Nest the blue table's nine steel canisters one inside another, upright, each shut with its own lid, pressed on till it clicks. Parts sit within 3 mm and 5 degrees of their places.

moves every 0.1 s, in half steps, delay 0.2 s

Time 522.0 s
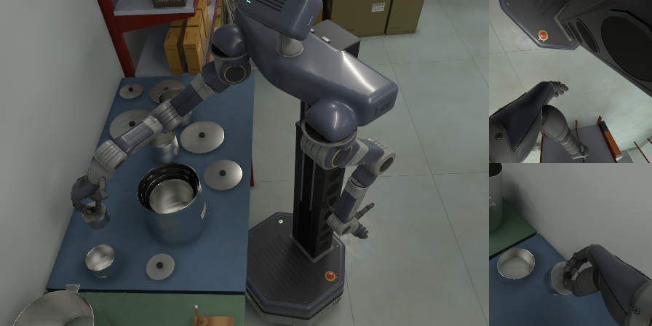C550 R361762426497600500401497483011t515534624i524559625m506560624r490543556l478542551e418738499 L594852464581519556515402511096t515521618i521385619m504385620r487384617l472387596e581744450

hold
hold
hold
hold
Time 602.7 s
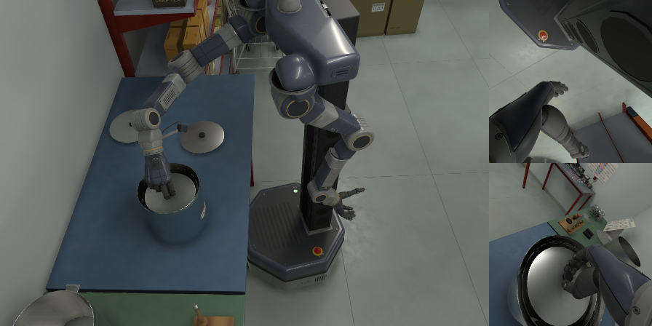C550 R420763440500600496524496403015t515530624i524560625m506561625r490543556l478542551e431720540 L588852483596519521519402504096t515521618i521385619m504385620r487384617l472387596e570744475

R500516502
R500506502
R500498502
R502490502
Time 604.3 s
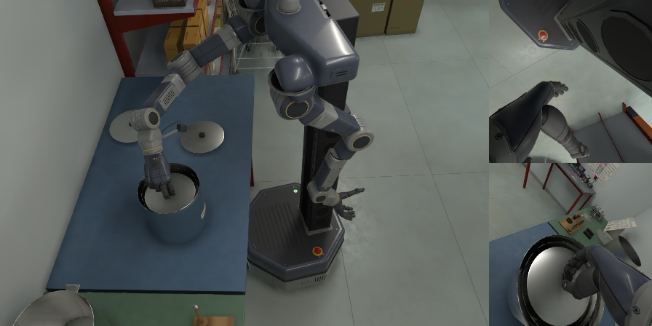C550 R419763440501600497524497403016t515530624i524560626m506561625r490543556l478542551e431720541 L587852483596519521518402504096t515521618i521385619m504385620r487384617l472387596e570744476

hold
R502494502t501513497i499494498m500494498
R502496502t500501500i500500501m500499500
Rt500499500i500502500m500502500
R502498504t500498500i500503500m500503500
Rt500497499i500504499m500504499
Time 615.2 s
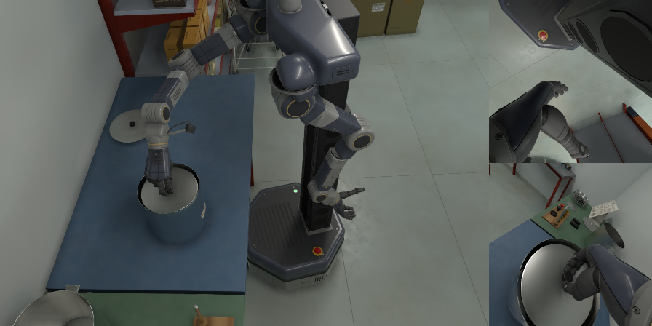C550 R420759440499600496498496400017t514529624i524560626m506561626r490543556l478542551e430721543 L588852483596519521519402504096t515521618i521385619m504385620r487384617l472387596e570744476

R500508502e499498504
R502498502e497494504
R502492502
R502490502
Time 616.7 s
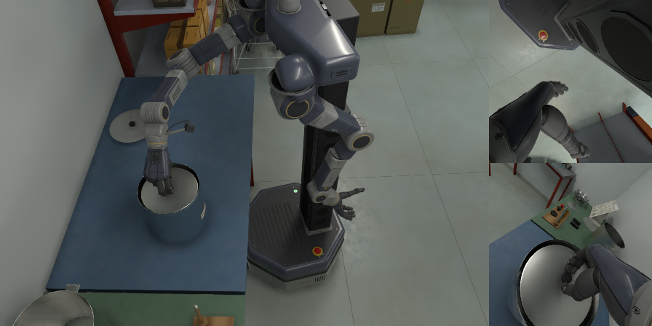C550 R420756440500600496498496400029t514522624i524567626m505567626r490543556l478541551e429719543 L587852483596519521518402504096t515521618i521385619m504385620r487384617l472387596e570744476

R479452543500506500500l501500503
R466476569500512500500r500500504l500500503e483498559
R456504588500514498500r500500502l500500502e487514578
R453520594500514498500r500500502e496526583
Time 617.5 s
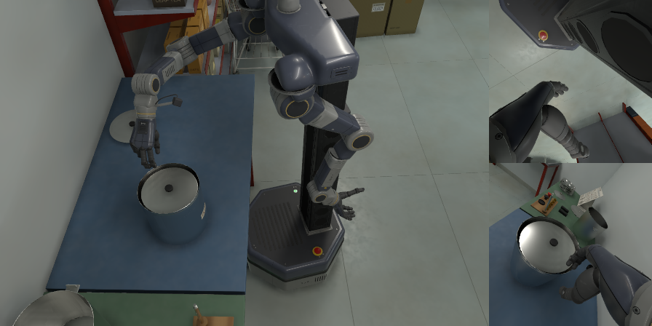C550 R404753470500600496481496402045t515516624i523577626m506577626r490541565l478540558e427723569 L587852483596519521518402504096t515521618i521385619m504385620r487384617l472387596e570744476

R454536588502514500500l500499501e524528564
R454538588502514500500e525524559
R454538588500514500500e529524557
R454536586500514500500e533522552
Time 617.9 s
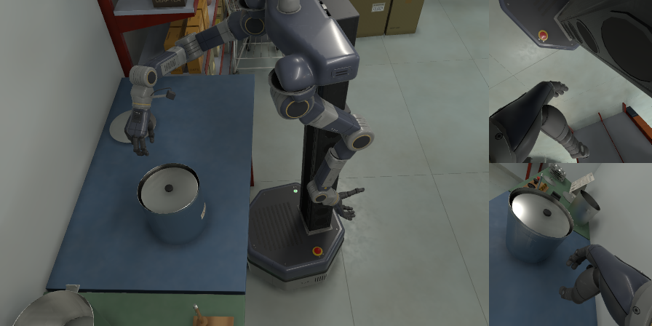C550 R393762492499600497469496405045t515516624i523577626m506577626r490540566l478539560e432730584 L587852483596519521518402504096t515521618i521385619m504385620r487384617l472387596e570744476

R456536586500516500500e532520544
R456538588502516500500e531518541
R454538588502514502500e529516537
R454536586500514502500e528514531
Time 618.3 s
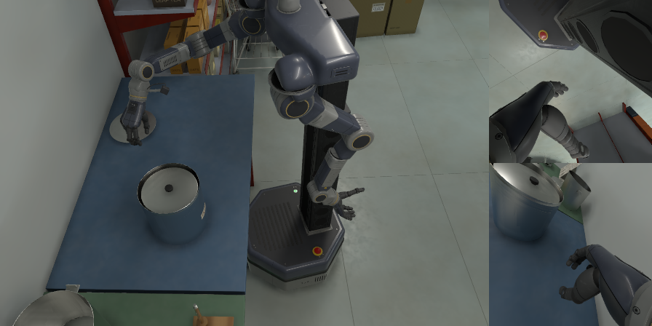C550 R384770510499600497459497409045t515516624i523577626m506577626r490540566l478539560e440734595 L587852483596519521518402504096t515521618i521385619m504385620r487384617l472387596e570744476

R454536586500514500500e525512527
R454536586500516500500e521508522
R454536586500516500500
R454536588502514500500
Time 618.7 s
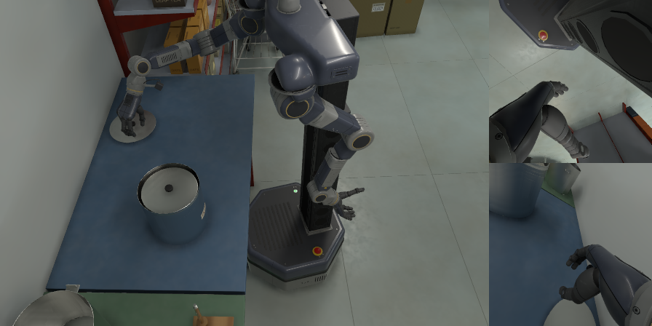C550 R373778529499600496449496414045t515516624i523577626m506577626r490540566l478539560e446737601 L587852483596519521518402504096t515521618i521385619m504385620r487384617l472387596e570744476

R456536586502514502500
R456536586500514502500
R456536584500514500500e499494506
R464528567500512500500
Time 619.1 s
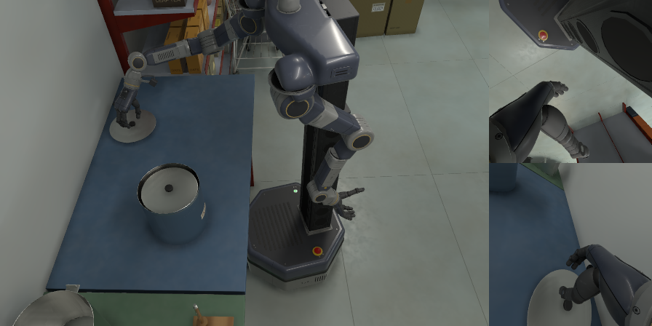C550 R363787549498600497440497420045t515516624i523577626m506577626r490540566l478539560e448738603 L587852483596519521518402504096t515521618i521385619m504385620r487384617l472387596e570744476

R476518547500508502500
R489508524502504502500
hold
hold
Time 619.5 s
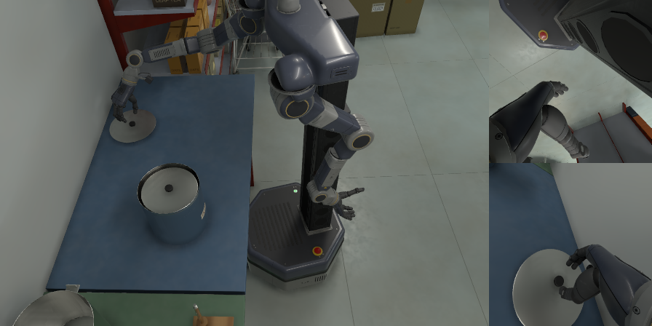C550 R357792561498600497435496424045t515516624i523577626m506577626r490540566l478539560e447737603 L587852483596519521518402504096t515521618i521385619m504385620r487384617l472387596e570744476

hold
hold
R502498498
R503496496
hold
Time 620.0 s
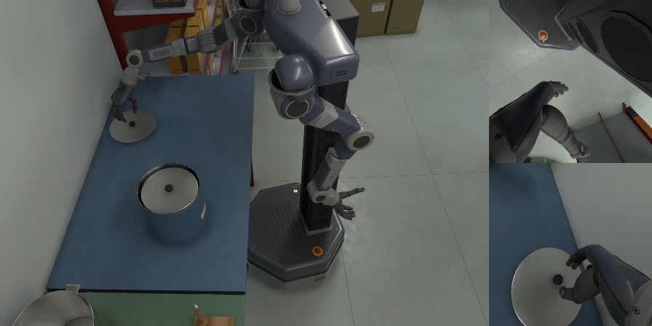C550 R357792560498600498435497424045t515516624i523577626m506577626r490540566l478539560e447737603 L587852483596519521518402504096t515521618i521385619m504385620r487384617l472387596e570744476

hold
hold
R502520500t500505500i500494500m500494500
R502542498
R502544498t500505500i500494500m500494500
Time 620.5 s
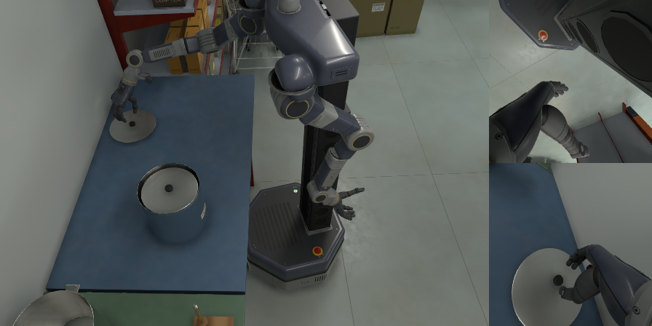C550 R357792560498600498435497424045t515516624i523577626m506577626r490540566l478539560e447738603 L587852483596519521518402504096t515521618i521385619m504385620r487384617l472387596e570744476

R502536500t500504500i500493500m500494500
R502524500t500504500i500493500m500494500
R502514500t500504500i500493499m500494499
R502506500t500504500i500493499m500494499
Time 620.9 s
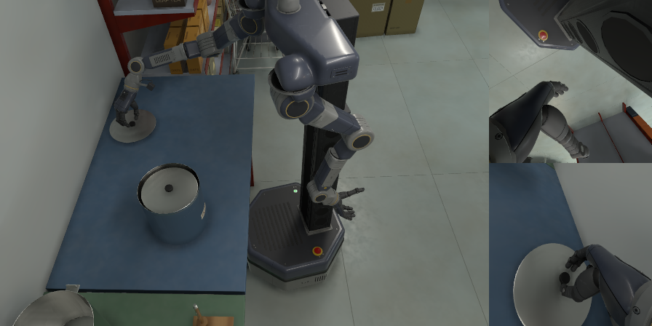C550 R357801560498600498435497424031t515522624i523568626m506569626r490540566l478539560e447740599 L587852483596519521518402504096t515521618i521385619m504385620r487384617l472387596e570744476

Rt500505500i500494500m500494500
Rt500505500i500501500m500495500
Rt500502500i500499500m500499500
Rt500511497i499495498m500496497r500501499l501501499
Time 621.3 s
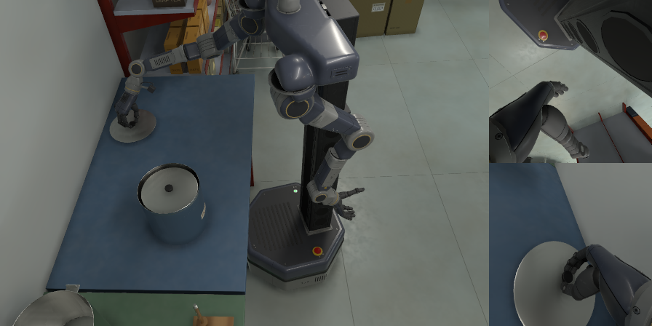C550 R357802560498600498435497424021t515526625i524562626m506562626r490540566l478539560e447740599 L587852483596519521518402504096t515521618i521385619m504385620r487384617l472387596e570744476

Rt501519494i499490497m500492496r500500497l501500497
Rt501517495i499491497
Rt501518495i499491497m499491496r500500497l501500497
R502496498i498490497m499490496r500500497l501501497
R503484496
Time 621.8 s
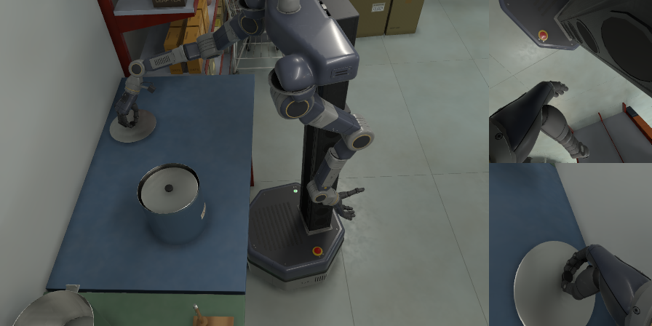C550 R357803560498600498435497424018t515528624i524561625m506562625r490540562l479539556e447740599 L587852483596519521518402504096t515521618i521385619m504385620r487384617l472387596e570744476

R505470493t502519494r500500497l500500498
R510456483t502520494r500501497l500500498e502490518
R516448470498498500500t502521493i498490497m500490496l500500498
R525440455500494500500t502523492i498488496m500489495r500501498l500501498
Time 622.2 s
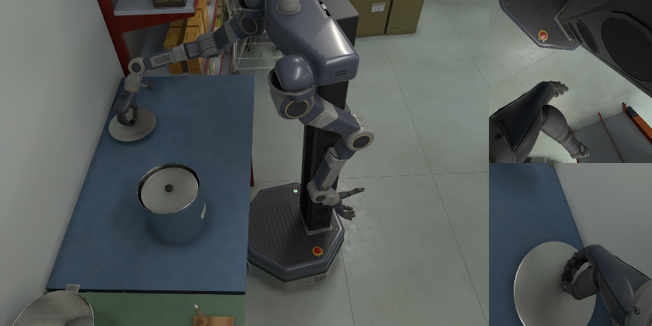C550 R358797558498600498435497424018t515528624i524561625m506562625r490540559l479540554e448739601 L587852483596519521518402504096t515521618i521385619m504385620r487384617l472387596e570744476

R531436442500492500500t502524492m500488495r500501498
R537438427500492500500m499488495l500501499
R542444416500492500500r500501499l500501499e490490497
R544448412500492500500e483486494
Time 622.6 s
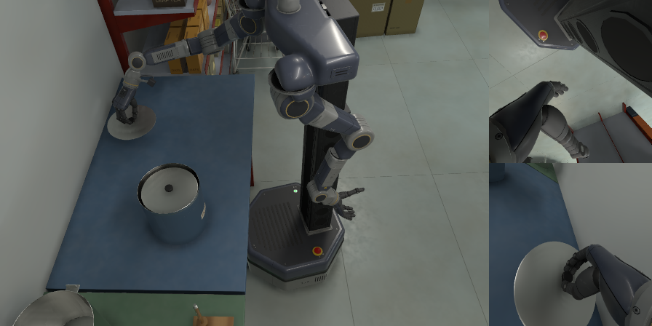C550 R365782543498600497439496421018t515528624i524561626m506562625r490541557l478541552e448738603 L587852483596519521518402504096t515521618i521385619m504385620r487384617l472387596e570744476

R542448414500492498500
R542448416500490498500r499501499
R544448414498490500500
R544448414500492500500
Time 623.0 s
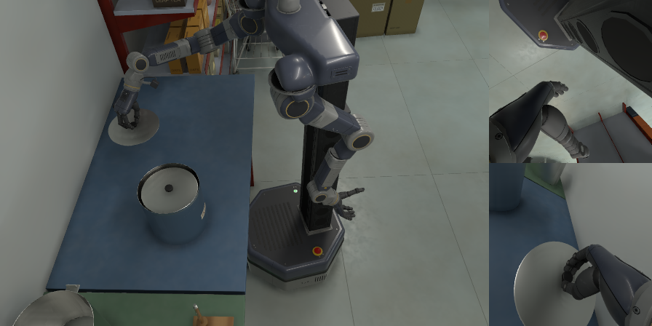C550 R374771524498600497445497417018t515528624i524561626m506562625r490542556l478541551e444735600 L587852483596519521518402504096t515521618i521385619m504385620r487384617l472387596e570744476

R544446414500492500500e466474470
R544448414498490500500e464470466
R544450414500490500500
R544450414500492500500
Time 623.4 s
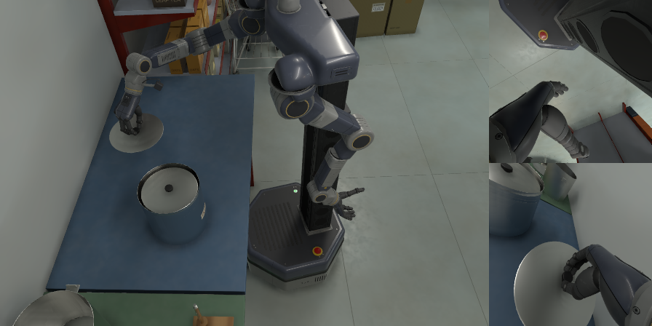C550 R382761507498600497450497414018t515528624i524561626m506562625r489542556l478541551e436730594 L587852483596519521518402504096t515521618i521385619m504385620r487384617l472387596e570744476

R544450414498492500500
R544458414498490500500
R546466412500490500500e472468437
R545476410500490500500
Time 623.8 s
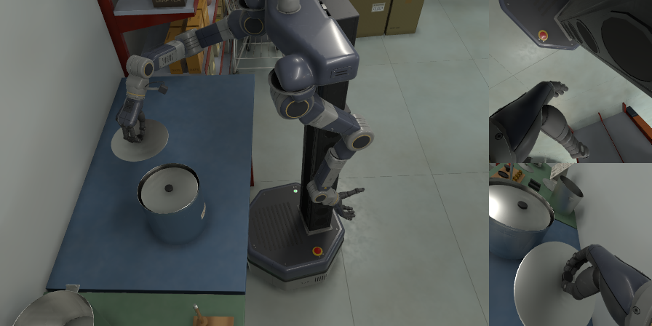C550 R391751487499600497456496410018t515528624i524561626m506562625r489542556l478541551e429725581 L587852483596519521518402504096t515521618i521385619m504385620r487384617l472387596e570744476

R547484408500490500500
R547494406500492500500
R549498405498492502500e496482422
R549500405498490502500e503482423
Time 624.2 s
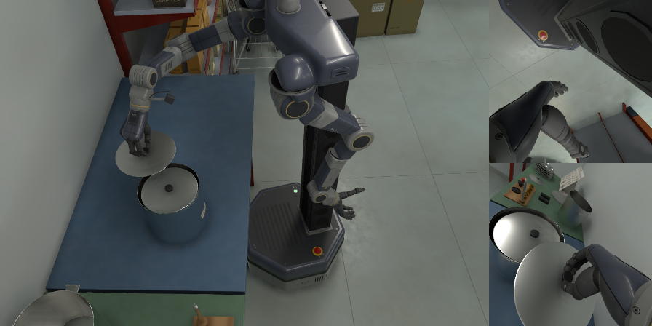C550 R402748463499600497463497407018t515528624i524561626m506562625r489542556l478541551e425720565 L587852483596519521518402504096t515521618i521385619m504385620r487384617l472387596e570744476

R547500408498490500500e508484420
R543500420498492500500e511486428
R534500435498492500500e513488440
R524500453
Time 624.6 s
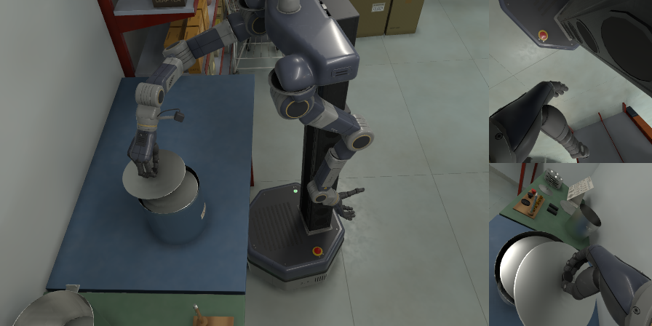C550 R411748443499600497470497405018t515528624i524561626m506561625r489542556l478541551e426716547 L587852483596519521518402504096t515521618i521385619m504385620r487384617l472387596e570744476

R518500468498496500500
R510498485
hold
hold
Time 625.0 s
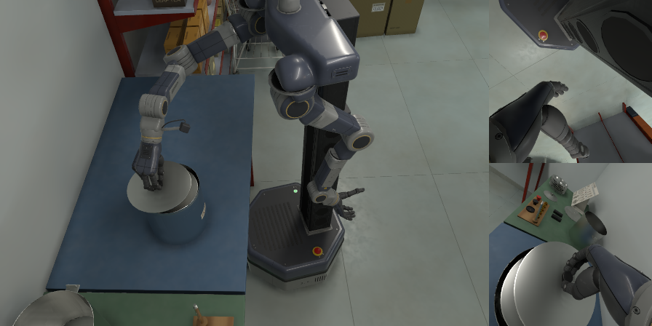C550 R414749437500600497473497404018t515528624i524561626m506562625r489542556l478541551e429714540 L587852483596519521518402504096t515521618i521385619m504385620r487384617l472387596e570744476

hold
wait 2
R502498504
R503498506
hold
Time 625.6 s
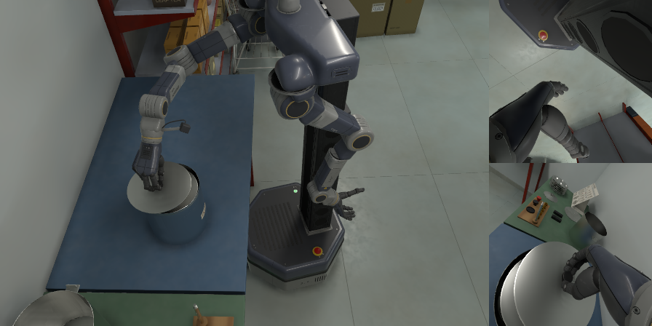C550 R414749437499600496473496404018t515528624i524561626m506562625r489542556l478541551e429714540 L587852483596519521518402504096t515521618i521385619m504385620r487384617l472387596e570744476

hold
Rt503524492i497487495
hold
R509500507
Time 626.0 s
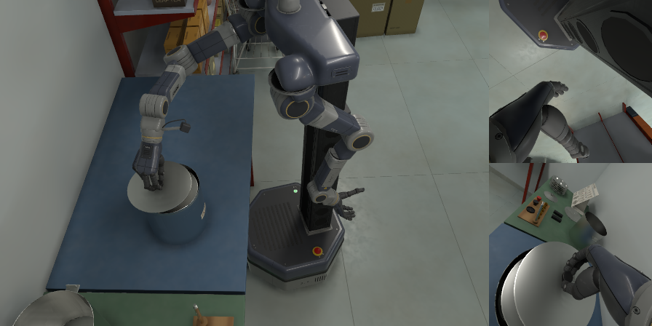C550 R414749437499600496473496404018t515528624i524560625m506561625r489542556l478541551e428715541 L587852483596519521518402504096t515521618i521385619m504385620r487384617l472387596e570744476

R522500513
R528504517
R524510513
R513514508
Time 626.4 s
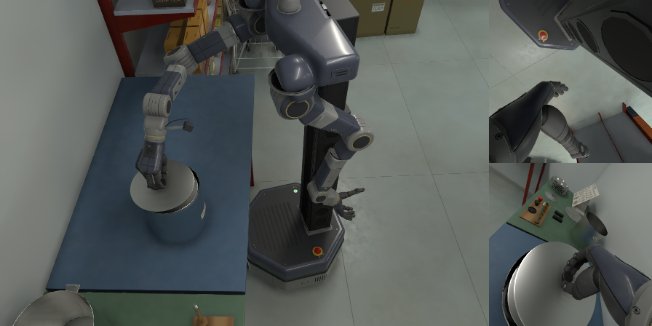C550 R419750439499600496473496404018t516528624i523561625m506561625r489542556l478541551e428716543 L587852483596519521518402504096t515521618i521385619m504385620r487384617l472387596e570744476

R506516503502500500500
R502516502
R502514502
R502514502
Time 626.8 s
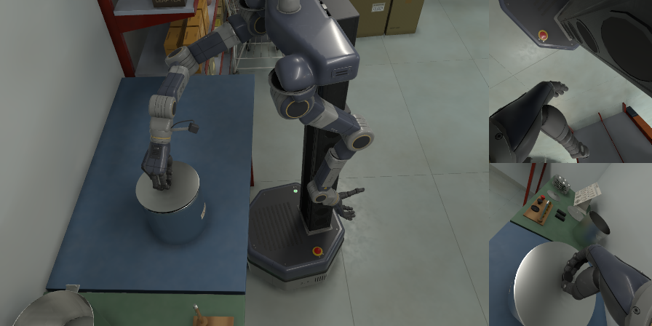C550 R419754440500600497473497404018t516528624i523561625m506561625r489542556l478541551e429718543 L587852483596519521518402504096t515521618i521385619m504385620r487384617l472387596e570744476

R502514502
R502520504e500506504
R500530502e501508506
R500532502
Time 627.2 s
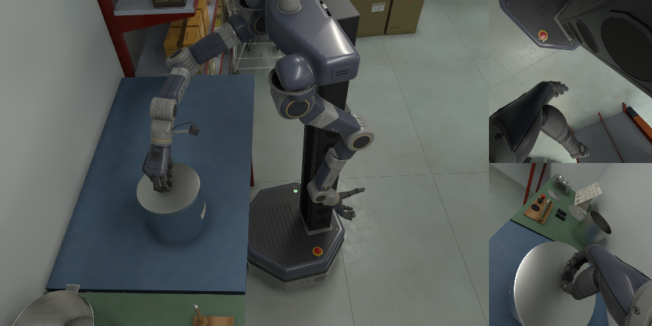C550 R420755440499600496473496404018t515528624i523561625m506561625r489542556l478541551e429719544 L588852483596519521519402504096t515521618i521385619m504385620r487384617l472387596e570744476

R500532502
R500526502
R500514502
R502504502
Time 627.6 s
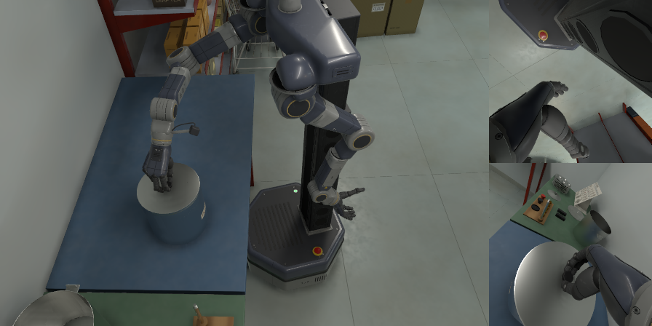C550 R420755440499600497473497404018t515528624i523561625m506561625r489542556l478541551e429719543 L588852483596519521519402504096t515521618i521385619m504385620r487384617l472387596e570744476

R502494502
R502490502
hold
hold
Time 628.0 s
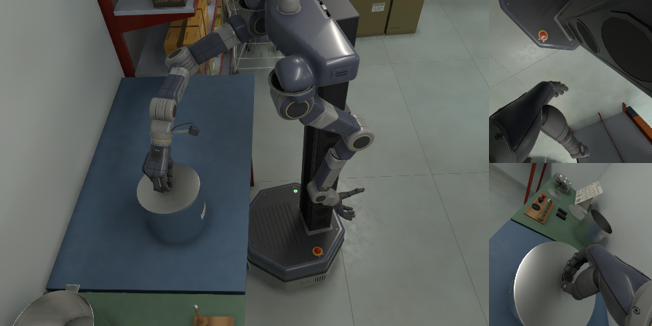C550 R420755440500600497473497404018t516528624i523560625m506561625r489542556l478541551e429719543 L587852483596519521518402504096t515521618i521385619m504385620r487384617l472387596e570744476

R502494502t501513497i499494498m500494498
R502496502t500499500i500499500m500499500
R502498502t500499500i500502500m500502500
Rt500498500i500503500m500503500
R502498504t500497500i500504500m500504500
R500496504t500493500i500509500m500509500r500499502l500499501
R500486502t500486500i500517500m500516500r501497503l501497503
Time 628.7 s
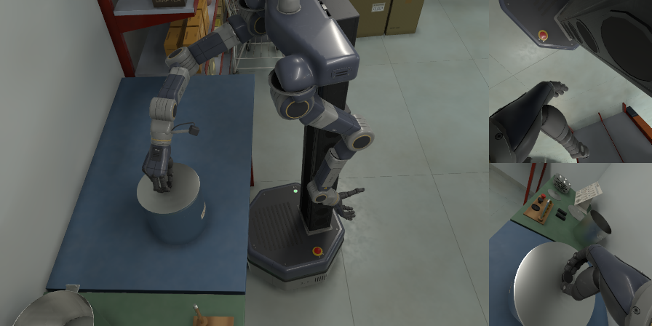C550 R420754440499600497473497404024t515525625i523564626m506564626r489542556l478541551e429719543 L587852483596519521518402504096t515521618i521385619m504385620r487384617l472387596e570744476

R502472504t500484500i500519500m500519500r500498506l501498505
R507460511t500489500i500514500r500499504
R511452521m501507500r500500503
R516444534r500500502l500500502e485478524
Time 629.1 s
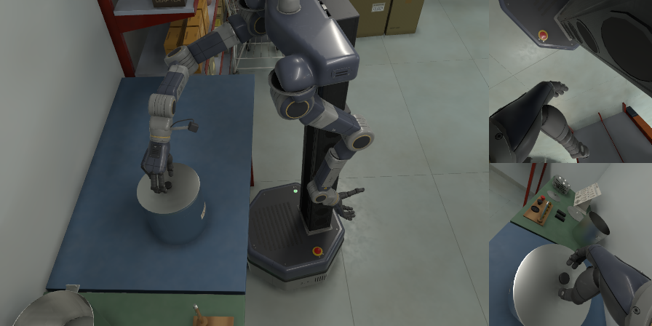C550 R420749441499600497473497404059t515509625i523583626m506583626r490540561l479539556e428716544 L587852483596519521518402504096t515521618i521385619m504385620r487384617l472387596e570744476

R522442548r500500502
R530450561r500500502l500500502
R535460570500500500500r500500502
R532472567r500500502l501500502
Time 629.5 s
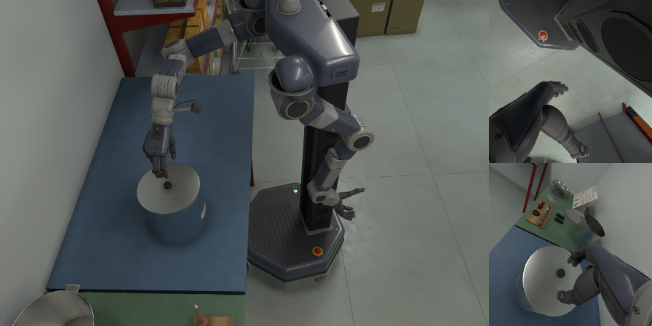C550 R425736452499600496473496404062t515508625i523585626m507585626r490540564l478539558e425713551 L587852483596519521518402504096t515521618i521385619m504385620r487384617l472387596e570744476

R527480557r500500502
R521484544e495496529
R516490530e496494521
R510494517
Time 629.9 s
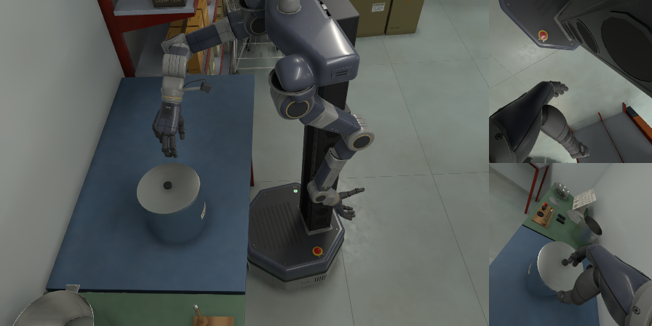C550 R430732463499600496472496404062t515508625i523585626m507585626r490540566l479539559e423714560 L587852483596519521518402504096t515521618i521385619m504385620r487384617l472387596e570744476

hold
hold
hold
hold
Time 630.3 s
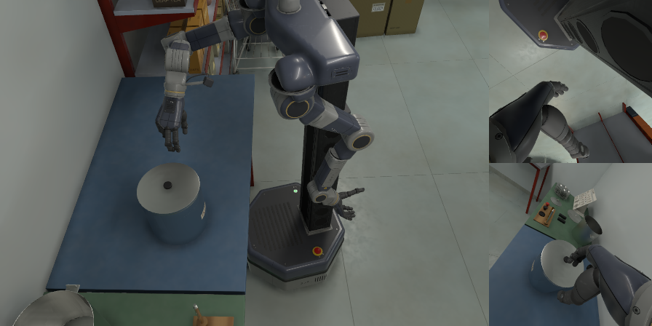C550 R432731465499600497473496404062t515508625i523585626m507585626r490540566l479539560e423713561 L587852483596519521518402504096t515521618i521385619m504385620r487384617l472387596e570744476

hold
hold
hold
hold
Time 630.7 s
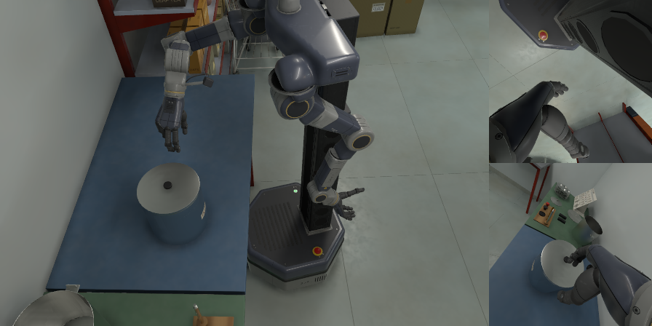C550 R432731465499600497473497404062t515508625i523585626m507585626r490540566l479539560e423713561 L587852483596519521518402504096t515521618i521385619m504385620r487384617l472387596e570744476

hold
hold
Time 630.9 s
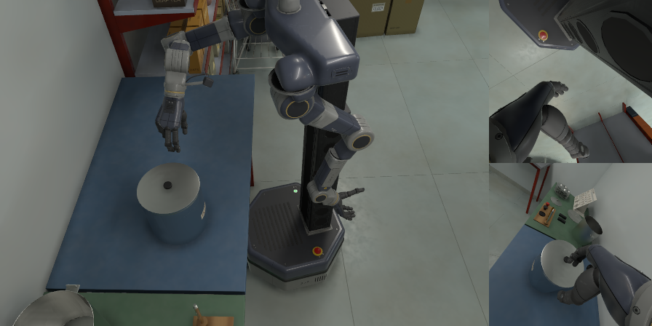C550 R432731465499600497473497404062t515508625i523585626m507585626r490540566l479539560e423713561 L587852483596519521518402504096t515521618i521385619m504385620r487384617l472387596e570744476

R502500502
done
